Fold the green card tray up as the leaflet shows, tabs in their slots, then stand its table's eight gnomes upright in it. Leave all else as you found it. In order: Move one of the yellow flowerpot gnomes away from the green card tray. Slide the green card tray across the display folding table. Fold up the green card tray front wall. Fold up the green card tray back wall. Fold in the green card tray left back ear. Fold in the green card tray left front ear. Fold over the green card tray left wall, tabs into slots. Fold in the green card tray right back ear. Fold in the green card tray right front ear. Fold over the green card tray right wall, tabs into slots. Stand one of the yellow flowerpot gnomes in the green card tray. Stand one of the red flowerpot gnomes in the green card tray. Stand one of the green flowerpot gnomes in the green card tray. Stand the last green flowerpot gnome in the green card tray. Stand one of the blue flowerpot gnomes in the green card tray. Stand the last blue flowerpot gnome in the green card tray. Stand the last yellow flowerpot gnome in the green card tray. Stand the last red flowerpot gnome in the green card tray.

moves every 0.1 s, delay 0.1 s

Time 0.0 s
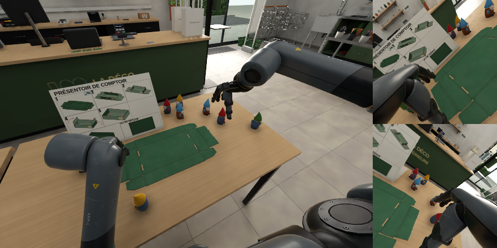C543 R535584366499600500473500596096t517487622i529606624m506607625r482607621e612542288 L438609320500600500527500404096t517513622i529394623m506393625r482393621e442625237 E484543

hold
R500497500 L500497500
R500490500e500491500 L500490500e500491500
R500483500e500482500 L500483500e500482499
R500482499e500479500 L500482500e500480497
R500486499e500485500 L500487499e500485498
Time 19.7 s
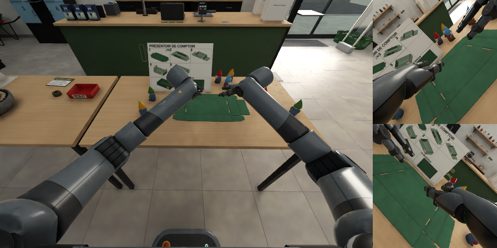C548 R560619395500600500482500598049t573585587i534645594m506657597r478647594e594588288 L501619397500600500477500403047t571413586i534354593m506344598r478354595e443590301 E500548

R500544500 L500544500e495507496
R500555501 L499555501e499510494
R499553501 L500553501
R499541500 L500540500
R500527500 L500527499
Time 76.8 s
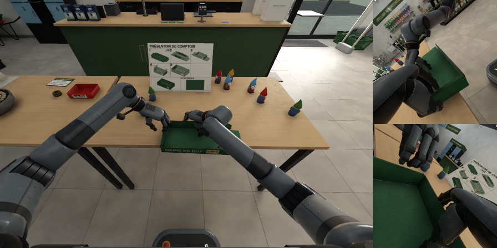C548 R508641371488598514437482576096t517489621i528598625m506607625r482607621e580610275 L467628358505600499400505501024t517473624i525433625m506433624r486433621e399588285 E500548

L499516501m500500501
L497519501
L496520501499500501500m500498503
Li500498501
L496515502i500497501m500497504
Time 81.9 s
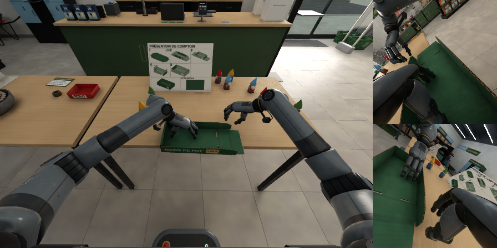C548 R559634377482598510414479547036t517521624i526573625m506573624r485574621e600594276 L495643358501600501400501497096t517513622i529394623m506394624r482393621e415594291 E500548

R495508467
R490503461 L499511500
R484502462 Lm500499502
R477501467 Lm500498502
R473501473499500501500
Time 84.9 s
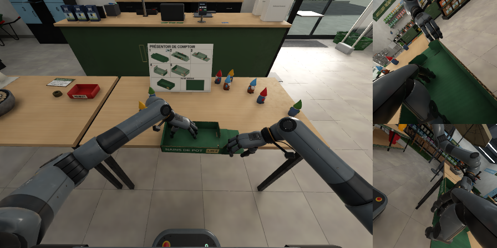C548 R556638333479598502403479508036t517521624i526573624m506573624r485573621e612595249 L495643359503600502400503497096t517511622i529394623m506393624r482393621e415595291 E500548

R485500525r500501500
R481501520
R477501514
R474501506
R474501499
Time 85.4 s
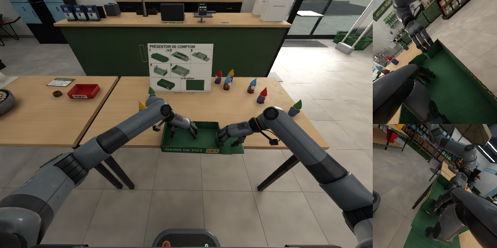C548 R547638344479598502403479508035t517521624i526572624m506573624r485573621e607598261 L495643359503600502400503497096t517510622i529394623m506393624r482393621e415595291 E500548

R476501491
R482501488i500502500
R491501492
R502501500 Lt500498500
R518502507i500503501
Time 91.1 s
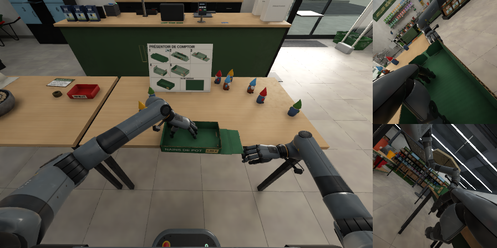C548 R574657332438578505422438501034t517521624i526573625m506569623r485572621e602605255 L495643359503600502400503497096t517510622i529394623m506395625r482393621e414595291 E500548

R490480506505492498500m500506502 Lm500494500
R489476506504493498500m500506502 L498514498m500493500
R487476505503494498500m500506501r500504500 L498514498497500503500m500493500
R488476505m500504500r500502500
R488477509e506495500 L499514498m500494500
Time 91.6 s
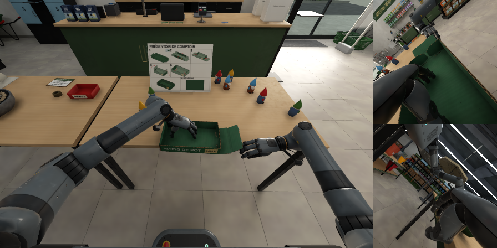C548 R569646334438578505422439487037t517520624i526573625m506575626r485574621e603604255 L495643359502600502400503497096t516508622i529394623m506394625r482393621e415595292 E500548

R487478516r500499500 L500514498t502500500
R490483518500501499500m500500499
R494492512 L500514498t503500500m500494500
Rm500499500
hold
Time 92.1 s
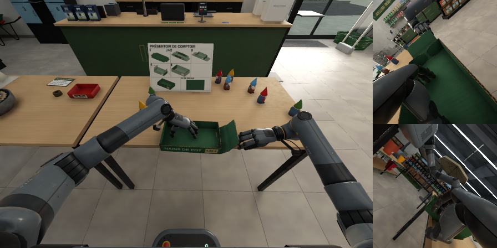C548 R565637339439579505421440487037t517520624i526573625m506575624r485574621e604602258 L495643359502600502400502497096t517508621i529394623m506392625r482393621e415595292 E500548

hold
Rm500499500 Lt504500500m500496500
Lt504500500
Lt504500501
R493499504498502500500 Lm500498501
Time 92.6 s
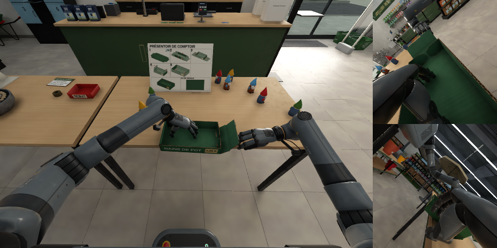C548 R565637339439579506421439487036t517520624i526573625m506573625r485573621e604602258 L495643359502600502400502497096t517509621i529394623m506390624r482393621e415594292 E500548

R481494508497505499500 Lm500499501
R474489509496507498500
R474487509495508499500
R475489508494508501500 Lm500500501
R475491506494508503500m500501500
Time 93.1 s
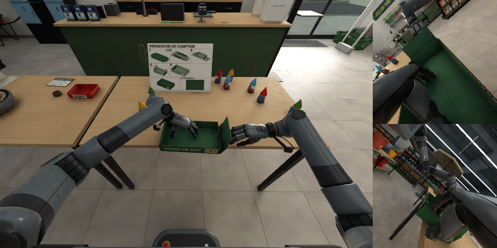C548 R554632343440580506420440500035t517520624i526573625m506572625r485573621e603603257 L495643359502600502400502497096t518509622i529394623m506390624r482393621e415595292 E500548

R476494505496505505500 Lm500501500
R476498505499502507500m500502500 Lm500502500
R477501505500501508500
R477504504501500506500e491506502 Lm500503501
R477506504500500498500i501507501 Lt502498500m500503502
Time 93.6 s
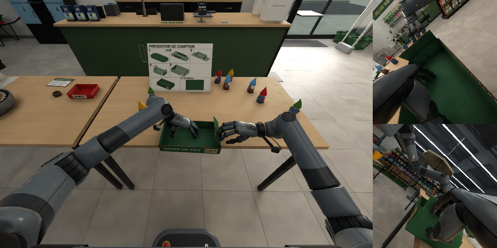C548 R542630345432573507427432508032t517520624i525566623m506572624r485573621e599607256 L495643359502600502400502497096t518510622i529394623m506391623r482393621e415595292 E500548

R480508503499500488500i501509502
R486510502498500479500i501507501 L497513498
R490512502498501474500i500502500m500500501 Lm500504502
R492513502498501473500i500499500 L498513498m500505503
R494515501497500473500t500502500 Lm500506503
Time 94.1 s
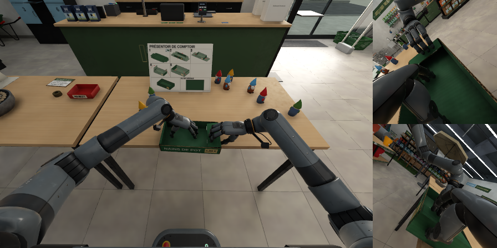C548 R535634345457590505410457509039t517519624i526575625m506574625r485573621e601604260 L495643359502600502400502497096t518510621i529394623m506390624r482393621e415594292 E500548

R497515501497500475500i500498500m500499500 L499513498m500507503
R501515501498500478500m500498500 Lm500507502
R503511502499501485500t500503500 Lm500508502
R503506502
Rt500500499m500498500 Lm500508502
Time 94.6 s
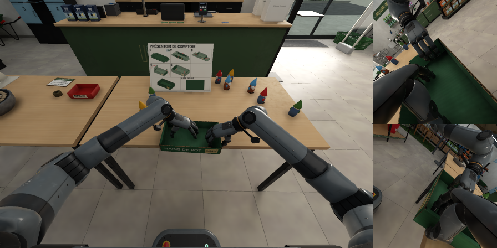C548 R535640345492600501401492510036t517521624i526574625m506574625r485573621e604597267 L496643359502600501400502497096t518510621i529394623m506390625r482393621e415595292 E500548

Rt500499500 Lt501498501m500509502
Ri500499499
Rm500498499 Lm500509502
Ri500498499 Lm500509502
R501503502t500505500i500501500m500499500r500495500
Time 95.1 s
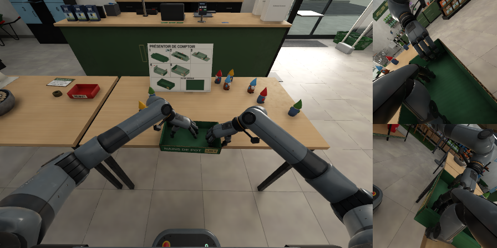C548 R535640345493600501401493510036t517520624i526573624m506573625r485573621e604597267 L496643359503600501400503497096t518511622i529394623m506392624r482393621e415595292 E500548

R501505502 Lm500509502
R501506502t500505500m500499500 Lm500510502
R502506501499500498500t500505500m500500499r500501500
R503505501499500497500
R502503502499500496500t500504500 L497513498
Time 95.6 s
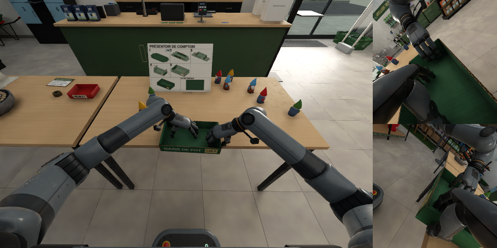C548 R536642345494600501401494510030t517527624i526574624m506573624r485571621e604598267 L496643359503600502400503497096t518511622i529394623m506392624r482393621e415595292 E500548

R502502502499500496500t500504500m500501501
R502502502500500497500t500504500 Lm500510502
R502502502500500498500t500505500 Lm500511502
Rt500500499i500501500
Rt501509497i500495499m500496499r500498500
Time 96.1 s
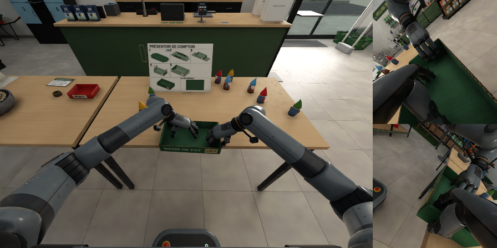C548 R537642345499600500400499510027t517531624i526575624m506575625r485573621e604597268 L496643359503600502400503496096t518511622i529394623m506392624r482393621e415595292 E500548

R501502502t502519493i499488498m500493498r500496499
Rt503527489i499484497m500490497r500495499 Lt501497500
Rr500495499 Lm500512502
Rm500492498r500495499
Ri499487497 Lt500497501
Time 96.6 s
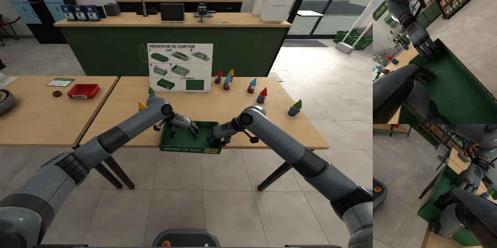C548 R537642345499600500400499510020t517535622i526571624m506572624r485571621e604597268 L496643359503600502400503496096t518511621i529394623m506392624r482393621e415595292 E500548

hold
hold
Lm500512502
R499501502500500499500 L496513498
hold
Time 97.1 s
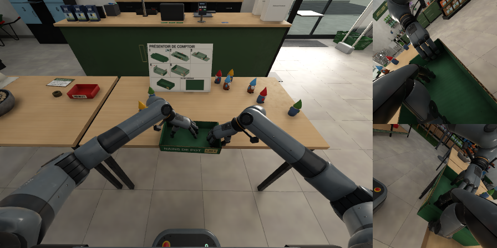C548 R537642345499600500401499510018t517535622i526569624m506570624r485570620e604597268 L496643359503600502400503496096t517512621i529394623m506393624r482393621e415595292 E500548

Rt503525490i499488497m500493498r500496499
Lm500512503
hold
hold
hold
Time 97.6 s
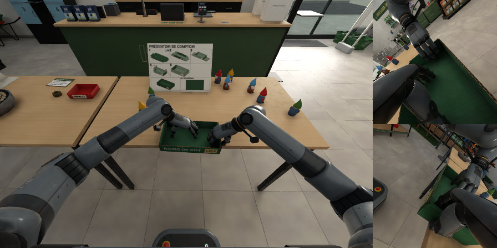C548 R537642345499600500400499510015t517537622i525568624m506569623r485569620e604596268 L495643359503600502400503496096t517511622i529394623m506392624r482393621e415595292 E500548

hold
Lm500513502
hold
hold
R497501502
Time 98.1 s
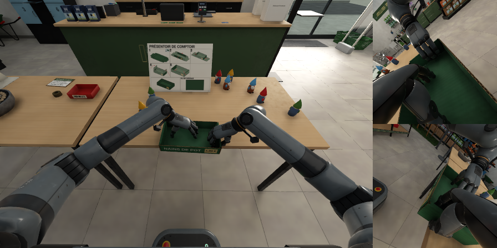C548 R538642345500600500401500510014t517537622i525567623m506568623r486568620e604596268 L495643359503600502400503496096t517511622i529394623m506393624r482393621e415595292 E500548

hold
hold
Lm500513503
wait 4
R497500502
R498498502
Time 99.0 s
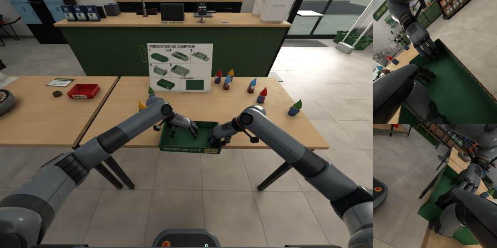C548 R538642345500600500401500510013t517537622i525567623m506568623r486568620e604596268 L495643359503600502400503496096t517511622i529394623m506393625r482393621e415595292 E500548

R497497502
R497496502t504523490i499489497m500494498r500497500
Lm500513502
R497495502r500496500
R497494502t503521491i499489497m500494499r500496499
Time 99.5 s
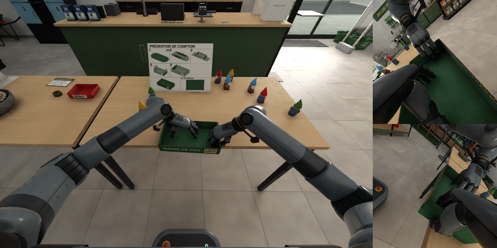C548 R538642345500600500400500510008t517541622i525565623m506566623r486567620e604596268 L496643359503600502400503496096t517511622i529394623m506395625r482393621e415595291 E500548

Rr500496499
R497494503t503521491r500496499 Lm500510502
Ri499490497m500495498 Lm500509502
Lm500508502
Rt503521490i499489497m500494498r500496499
R498498503 Lm500507502
R498501503
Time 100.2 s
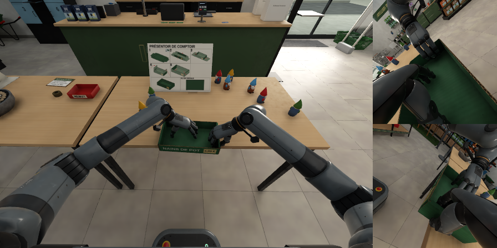C548 R538642345500600500400500510004t517542622i525563623m506564623r486564620e604596268 L495643359503600502400503497096t517511622i529394623m506396625r482393621e415595291 E500548

R498503502t502522490 Lm500506502
R498505502
R498506503 Lm500506502
Lm500505502
hold
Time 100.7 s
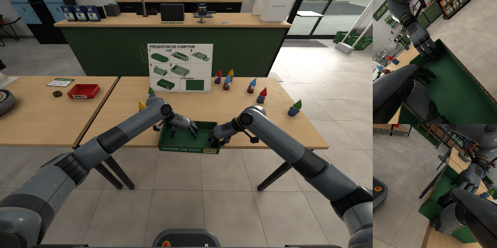C548 R538642345500600501400500510004t517542622i525562623m506563623r486564620e604597269 L495643359503600502400503496096t517511622i529394623m506395625r482393621e415595292 E500548

Lm500504502
hold
R498505503t501511496i500495498m500497499r500498500
Rt500501500i500499500m500499500r500499500 Lt502498500m500503501
R499504503t500499500i500501500m500501500r500501500
Rt500499499i500502500m500502500r500502500
R501503502t500499499i500504500m500503500r500503500 Lm500503502
R502501502t500499500i500505501m500504500r500504500 Lm500503502
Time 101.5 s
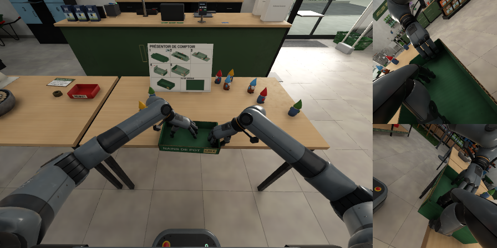C548 R538642345500600500400500510008t517539622i525562623m506564623r486565620e604596269 L495643359503600502400503496096t517510621i529394623m506394624r482393621e415595292 E500548

R501500502t500498500i501506501
R500498502i500505501m500499500r500501500 Lm500503502
R500490503500500501500r500498500
R501478505500500503500t500492501i500500501m500498501r500498500
R502471508500500504500t500491501m500500501r500499501 L499514498t502499501m500502502
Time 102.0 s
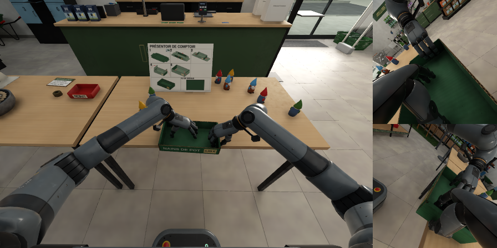C548 R538639345499600501401499510014t517537622i526569624m506566623r486567620e604596269 L495643359503600502400503497096t517510621i529394623m506394625r482393621e415595292 E500548

R503471511500500505500t500492501i500497500m500501501r500501501
R506478515t500495501 Lm500502501
R511489521m500501500 Lm500501501
R511497520
R506501511 Lm500500501
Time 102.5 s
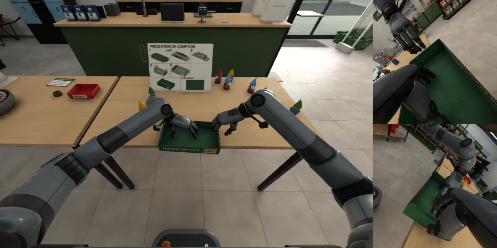C548 R541627353493600501401493510023t517527624i525567624m506566624r486567621e605592273 L496643359503600502400503497096t517510622i529394623m506395625r482393621e415595292 E500548

Lt502498500
R500501502 Lm500499501
Lm500499501
Lm500499501
Lm500499501
hold
Lm500499501
Lm500498501
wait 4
R500507502
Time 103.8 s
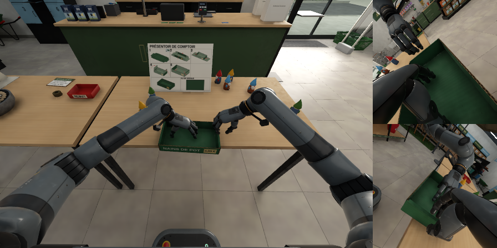C548 R542627354493600501401493510023t517527624i525567624m506567624r486567621e604592275 L495643359503600502400503497096t517510622i529394623m506394625r482393621e415595292 E500548

R500512502 Lm500497500
R500515502
R501517502m500501501
R503521502i500501501
R504523502i500502502 Lm500498501
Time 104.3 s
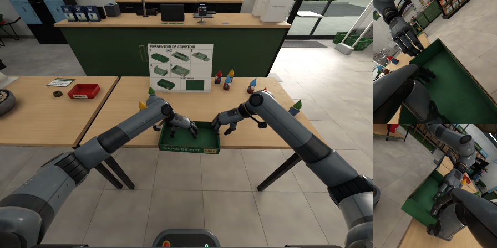C547 R541630355492600502401492510021t517527624i525565623m506565622r486567621e604593275 L495643360502600502400502496096t517509622i529394623m506393624r482393621e415595293 E500548

R505523502i500504502m500504504
R505521502m500505504 Lt503500500
R504514502i500505502m500506504
R503505502i500506502m500506504 Lm500499501
R502497502m500506504 Lt504499501
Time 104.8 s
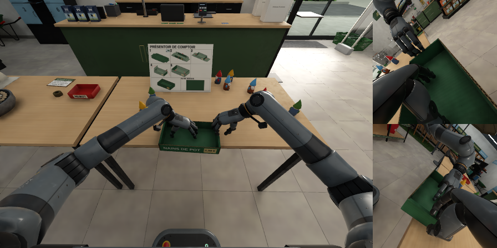C547 R542630355491600502401491510022t517527624i525566625m506565623r486567621e604593275 L495643360502600502400503496096t517509621i529394623m506393625r482393621e415595292 E500548

R501492502m500506504
R500492502i500499500m500503502
Ri500497499m500498499
Rm500496498
Rm500497497
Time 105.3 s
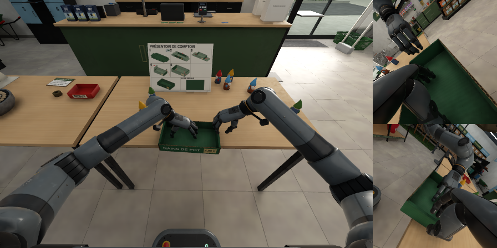C548 R542626354493600501401493510025t517527624i525568625m506570627r486567621e604592275 L495643359503600502400503497096t518510622i529394623m506393625r482393621e415595292 E500548

Lm500497500
hold
Lt502499500
hold
hold
hold
hold
Lm500497501
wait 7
Lt501499500
hold
Lm500496500
hold
hold
hold
hold
hold
R500478501t500496500i500504500m500503501r500504500 L500503499499500502500t500487504i499509502m500503501r500504500
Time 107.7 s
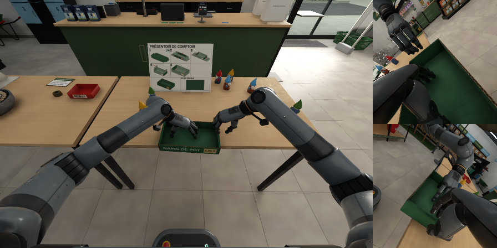C548 R542626354493600501401493510024t517527624i525567625m506567624r486567621e604592275 L495643359502600502400503497096t517510621i529394623m506393624r482393621e415595292 E500548

R503456501500502500500t500490500i501509500m500509501r499509500 L499494501499501501500t500487503i499515502m500510501r501510500
R513455500500511501500t500485500i501514500m500514500r499511500 L498490508t499488502i498516501m500513500r501512500
R522468497500521501500t500484500i501515500m500515500r499512500 L496491516499501501500t499490500i499512500m500511500r501511500
R529484497500527501500r499511500 L496495523499501502500t499498499i500504499m500511499r501511500
R532496498501529501500 L497498528t500499499i500503500m500505500r500504500
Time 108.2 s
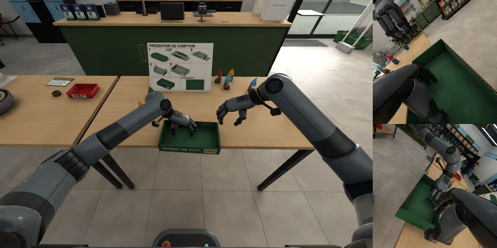C548 R547610353493600502404493526051t517513624i527580625m506581625r485578621e609586271 L494640362502600500400502498072t517496624i527411625m506404625r483405621e416592293 E500548

R532502498501529501500m500502500 L499500531t500499500m500505500r500504500
R532502497501529501500 L500500531t500496500i500504500m500501500r500503500
R532502497501530501500 L500500526t501484500i499510500m500505500
R532501497501530501500 L500499520t501474497i499515499m500508499
R532501497501530501500 L501495508t500503500i500497500m500502500
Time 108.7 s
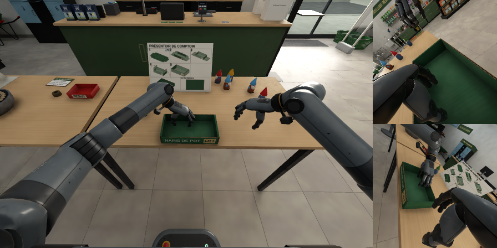C548 R564609352494600507431491572062t517507624i527585625m506586625r484586621e617586253 L493640377500600499400500499059t517490624i527417625m506412625r484413621e428586302 E500548

R530501498501528501500 L500491498
R519501498500517500500 L499494495
R506501499500506500500
R501501500 L501500500500501500500
hold
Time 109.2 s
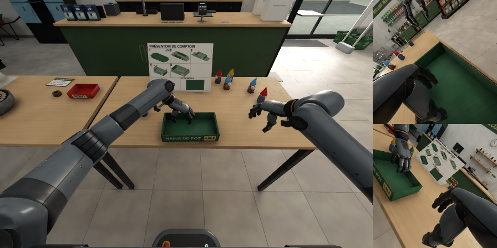C548 R576609351496599510464489592062t517507624i527585625m506586625r484586621e618587243 L493637378500600500400500498061t517492624i527414625m506414625r484413621e428585303 E500548

hold
hold
hold
L499501500
R499499498
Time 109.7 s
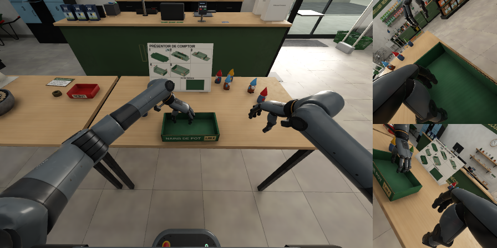C548 R576609351496599510463489592062t517507624i527585625m506586625r484586621e618587243 L494637378500600500400500499062t517492624i527414625m506414625r484413621e429584303 E500548

L499500500
hold
hold
hold
L500477499
L500453499
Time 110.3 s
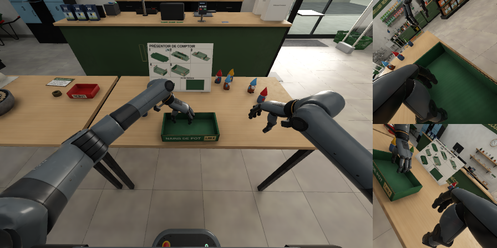C548 R576609350496599510463489592062t517507624i527585625m506586625r484586621e618587243 L493637378500600500400500499062t517492624i527414625m506414625r484413621e428584303 E500548

L499442500500499500500
L495446501500497500500e488480505
L483459507501488499500
L470476512501477499500
L462491515501471498500
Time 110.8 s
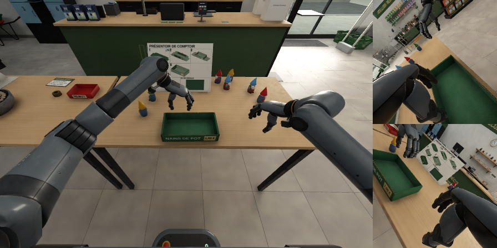C548 R576609350496599510463489592062t517507624i527585625m506586625r484586621e618587243 L490612380500600501400500491062t517492624i527414625m506414625r484413621e421577305 E500548

R499499500 L460499516501470498500
L461503516501470498500
L462502517502470498500
L462502517502471499500
L462502516502471499500
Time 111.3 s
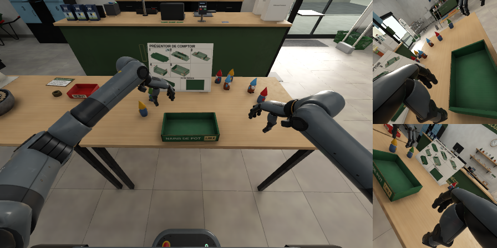C548 R576609350496599510463489592062t517507624i527585625m506586625r484586621e618587243 L470610388503600504420504440062t517492624i527414625m506414625r484413621e407580296 E500548

L461502516502470499500
L462502516502470498500
L461502517502470498500
L461502517502470499500
L462503516501470499500
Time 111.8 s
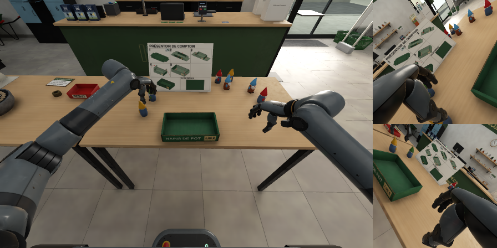C548 R576609351496599510463489592062t517507624i527585625m506586625r484586621e618587243 L449611397502600508464508407062t517492624i527414625m506414625r484413621e402583291 E500548

L465502515501472499500
L478501509501482500500
L492500503
hold
hold
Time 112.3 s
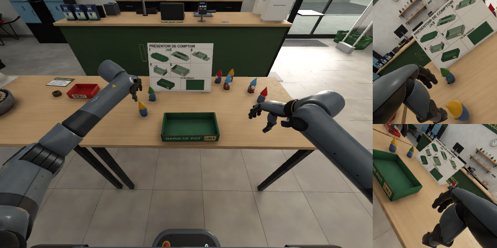C548 R576609350496599510463489592062t517507624i527585625m506586625r484586621e618587243 L434611403500599510501510401062t517492624i527414625m506414625r484413621e403584291 E500548

L504516497t500499500i500503500m500503500r500503500
L506530493t500496500i499506500m500505500r500505500
L506535493m500505500
L504531496t500496500i500505500m500505500r500505500e501510493
L501529498t500496500i500505500m500505500r500505500e501508495
